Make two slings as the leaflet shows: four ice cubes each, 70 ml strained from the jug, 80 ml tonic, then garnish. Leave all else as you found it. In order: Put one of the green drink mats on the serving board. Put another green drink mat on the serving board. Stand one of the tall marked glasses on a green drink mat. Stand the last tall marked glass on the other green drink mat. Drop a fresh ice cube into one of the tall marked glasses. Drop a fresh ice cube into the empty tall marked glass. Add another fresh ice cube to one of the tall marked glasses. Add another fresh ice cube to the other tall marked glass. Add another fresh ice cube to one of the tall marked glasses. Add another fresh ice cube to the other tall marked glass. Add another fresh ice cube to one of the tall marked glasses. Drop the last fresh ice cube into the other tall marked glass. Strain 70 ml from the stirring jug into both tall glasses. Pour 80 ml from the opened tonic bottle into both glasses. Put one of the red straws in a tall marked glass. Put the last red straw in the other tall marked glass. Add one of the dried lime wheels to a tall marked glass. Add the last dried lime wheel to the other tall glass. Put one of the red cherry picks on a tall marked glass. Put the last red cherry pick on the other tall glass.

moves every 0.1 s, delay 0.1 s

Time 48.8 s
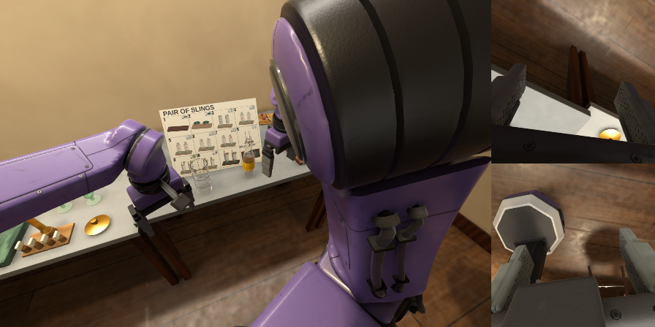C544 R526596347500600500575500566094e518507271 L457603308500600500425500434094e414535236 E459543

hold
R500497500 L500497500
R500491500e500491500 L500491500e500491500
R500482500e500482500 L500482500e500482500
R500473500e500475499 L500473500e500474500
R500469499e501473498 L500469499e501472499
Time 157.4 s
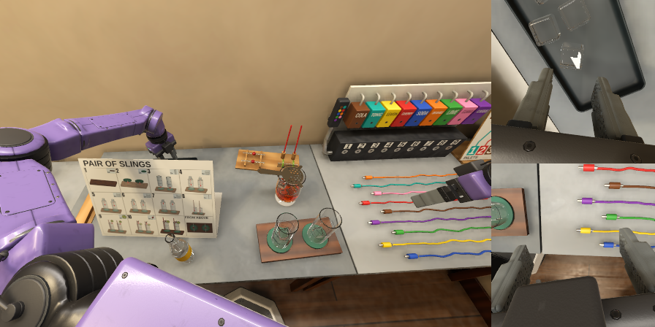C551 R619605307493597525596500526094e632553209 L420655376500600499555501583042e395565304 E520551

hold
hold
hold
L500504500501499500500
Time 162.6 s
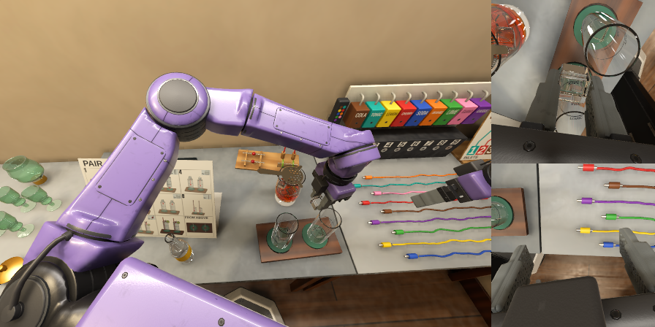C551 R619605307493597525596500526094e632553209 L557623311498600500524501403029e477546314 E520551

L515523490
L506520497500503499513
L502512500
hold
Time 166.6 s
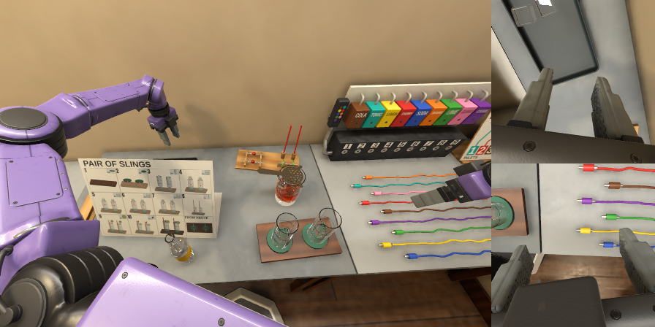C551 R619605307493597525596500526094e632553209 L423635389500600499542500591042e403559310 E520551

L443547501500468501500
L448546499501470501500
L459538498501476501500
L471527498501483501500
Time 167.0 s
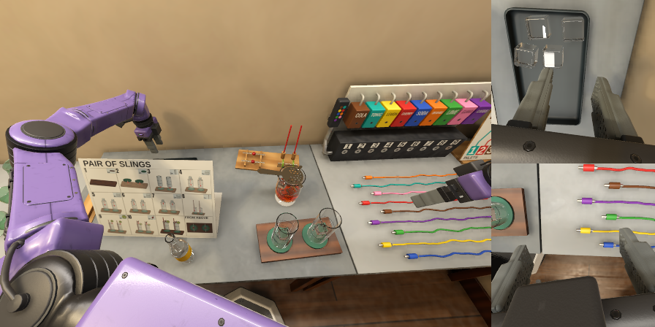C551 R619605307493597525596500526094e632553209 L403650390500600499504501600042e403567311 E520551

L485514499501491500500
L494506500
hold
hold
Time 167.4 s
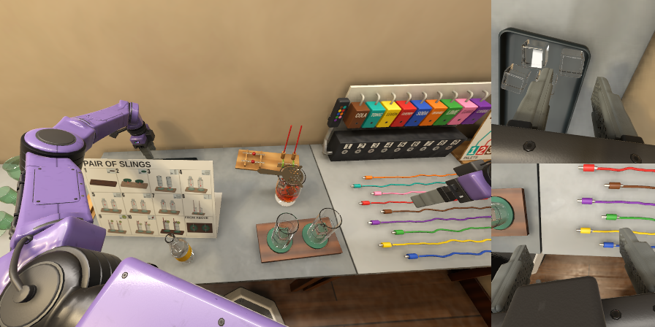C551 R619605307493597525596500526094e632553209 L396657389500600500488500599042e403571312 E520551

hold
L500504500
L501509500
L501519499500499501500
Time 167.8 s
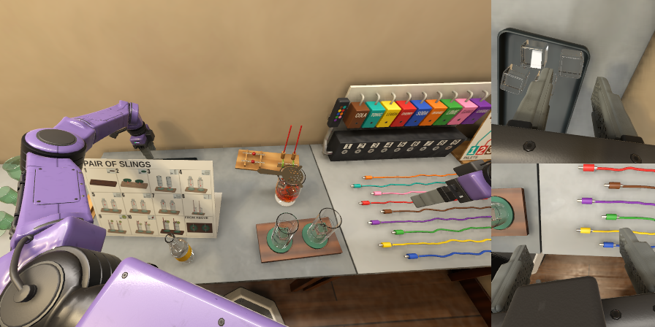C551 R619605307493597525596500526094e632553209 L396657389500600500489500599042e403572312 E520551

L501527499
L501530500
L500527500500499500500
L500519500
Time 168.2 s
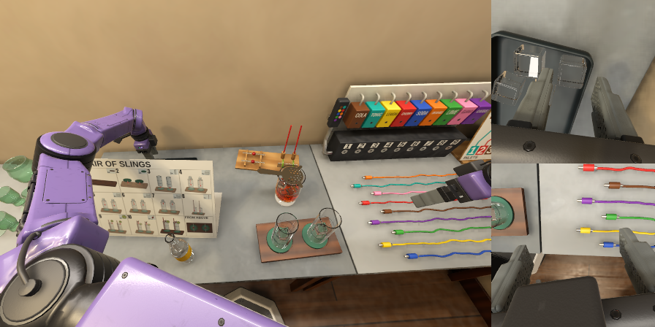C551 R619605307493597525596500526094e632553209 L396665389499600499488500599042e406576313 E520551

L500512499
hold
hold
hold
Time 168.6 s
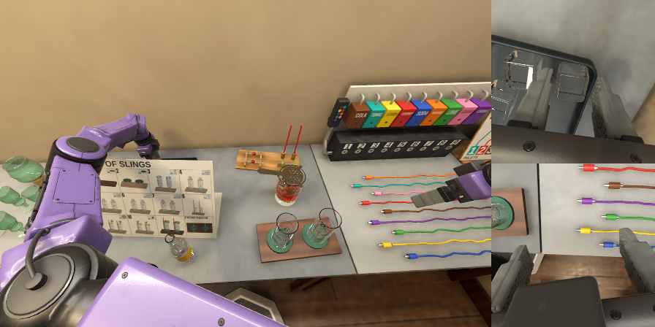C551 R619605307493597525596500526094e632553209 L396671389500600499487500599042e408580314 E520551

L500500500500500500460
L500500500500500500460
L500500500500500500460
hold
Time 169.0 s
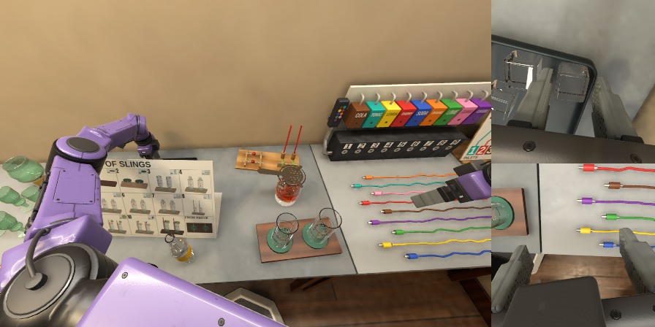C551 R619605307493597525596500526094e632553209 L396671389500600500487500599042e408580314 E520551

hold
hold
L500500500500500500490
L500500500500500500490
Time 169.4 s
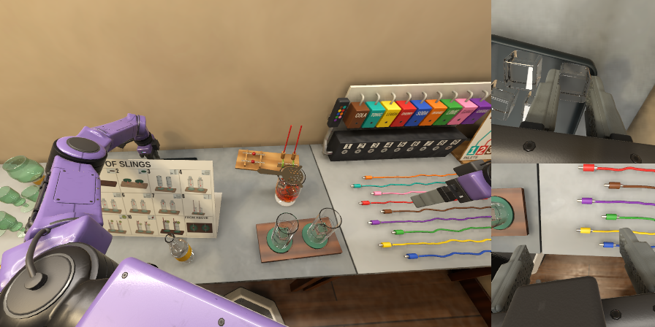C551 R619605307493597525596500526094e632553209 L396671389500600500487500599029e408580314 E520551

L500500500500500500490
hold
hold
hold
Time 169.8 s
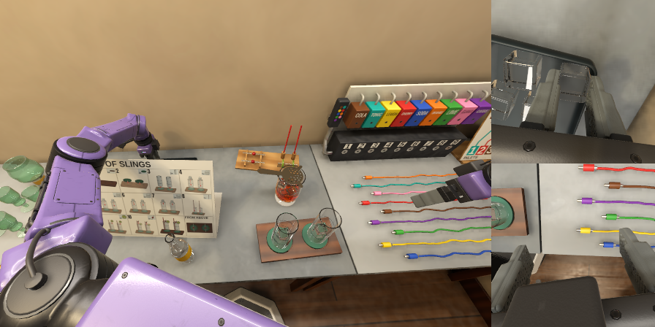C551 R619605307493597525596500526094e632553209 L396671389500600500487500599029e408580315 E520551

hold
L500495500
L500489500
L499476501501501500500
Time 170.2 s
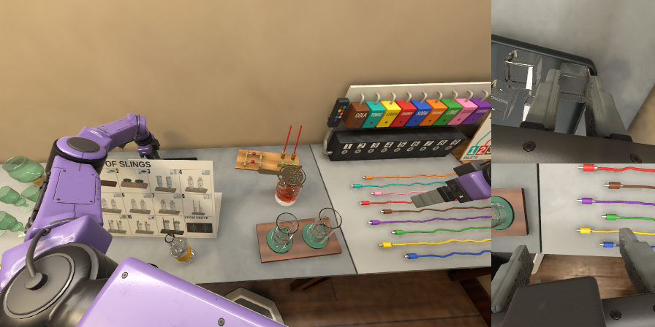C551 R619605307493597525596500526094e632553209 L396670389500600499487500599029e408579314 E520551

L500464501500503500500
L500447502500506500500
L501435503500510500500
L500426505500514500500
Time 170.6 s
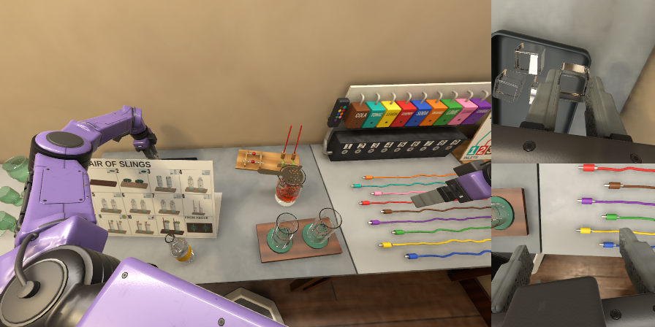C551 R619605307493597525596500526094e632553209 L396660390499600500490500600029e404573312 E520551

L502423505500516500500
L507425504499516500500
L516431501499516500500
L531444496499517500500
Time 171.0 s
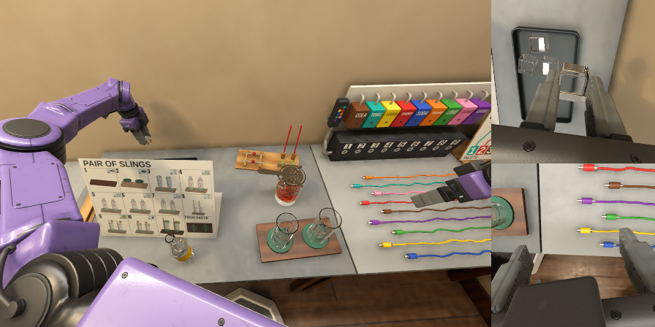C551 R619605307493597525596500526094e632553209 L397634392500600501507499600029e400562309 E520551

L546457491499517500500
L560470486499517500500
L570477482500517500500
L576482480500517500500
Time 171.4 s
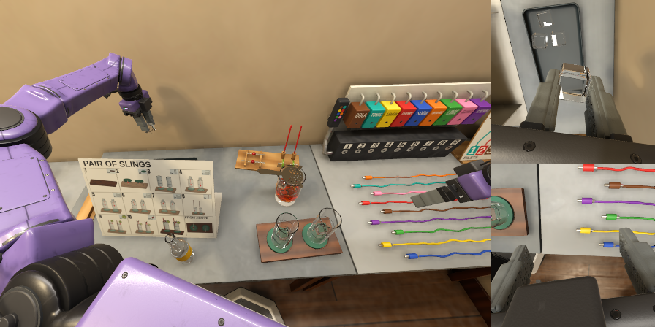C551 R619605307493597525596500526094e632553209 L410618389500600501526500596029e400554306 E520551

L578483479500517499500
L578484479499516499500
L578484479499516499500
L577484478499517500500
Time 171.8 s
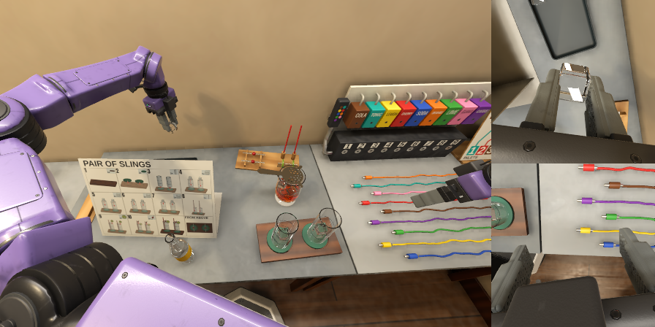C551 R619605307493597525596500526094e632553209 L436612383500600501545499589029e401549306 E520551

L576486476500517500500
L573489471500517500500
L570494465500517499500
L565500457499517499500e519488505
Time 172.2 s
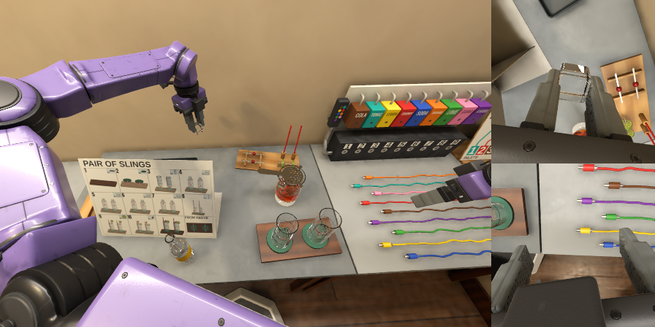C551 R619605307493597525596500526094e632553209 L462607375499600501562500579029e409544310 E520551

L562504450499516499500
L559507446499516499500
L558509444500516499500
L557510443500517499500
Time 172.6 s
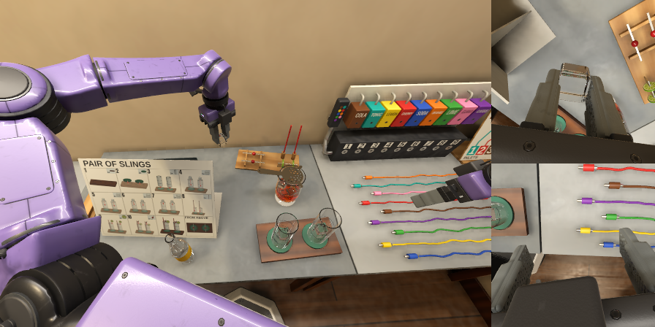C551 R619605307493597525596500526094e632553209 L484607359499600501576500565029e416540311 E520551

L557510442499517499500
L557510442499517500500
L557510442499517500500
L558510442500517499500
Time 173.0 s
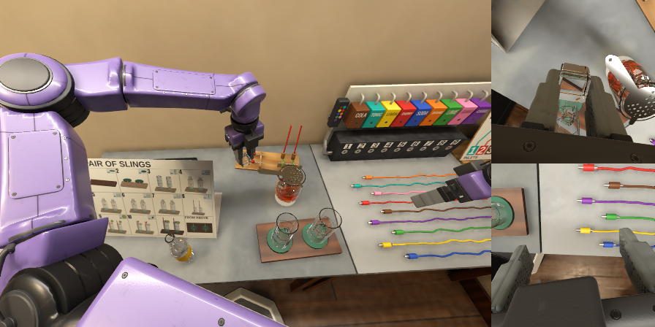C551 R619605307493597525596500526094e632553209 L503611340499600501587500549029e425538314 E520551

L557511442499516499500
L554512442499516499500
L549515443499516499500
L537521445499516499500
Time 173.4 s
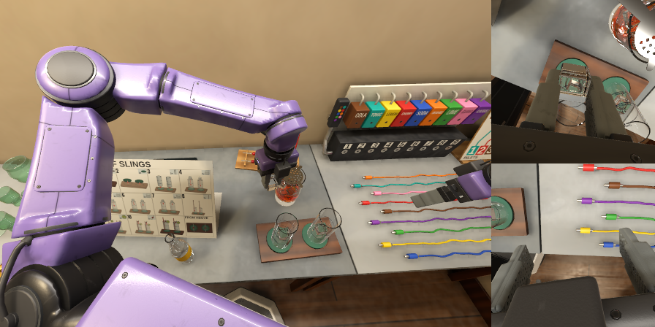C551 R619605307493597525596500526094e632553209 L522614321499600501595501531029e442537317 E520551

L524527450499515499500
L510532462500511499500
L502534476500507499500
L498530488
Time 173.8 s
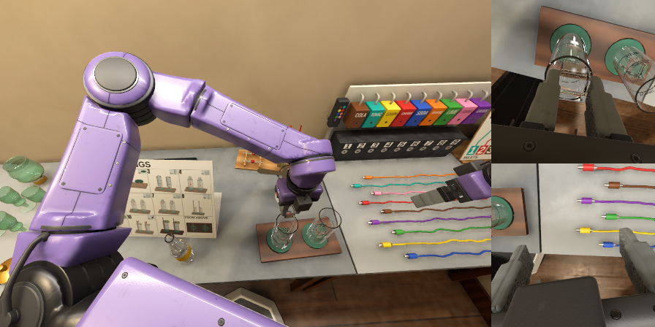C551 R619605307493597525596500526094e632553210 L532623304499600501599500514029e454540318 E520551

L498523495499502499513
L500513499
hold
L500502500500500500500
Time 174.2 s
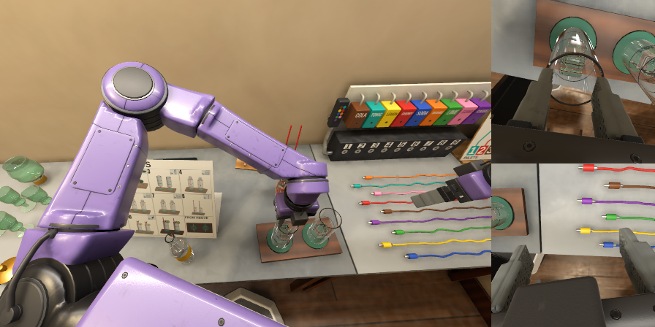C551 R619605307493597525596500526094e632553209 L532631301500600500599500511042e457544319 E520551

hold
hold
hold
L500494500
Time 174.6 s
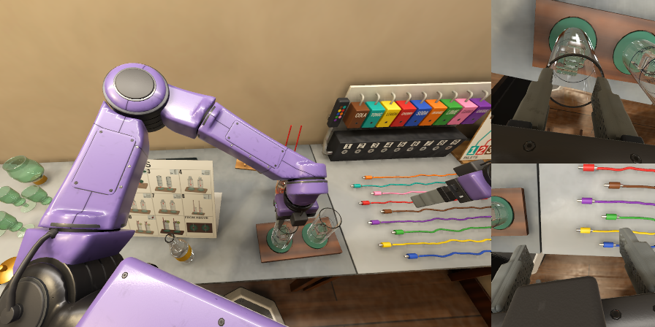C551 R619605307493597525596500526094e632553209 L532632301500600500599500511042e457544320 E520551

L499487500
L496474505500498500500
L492464513500495500500
L485454526500490500500
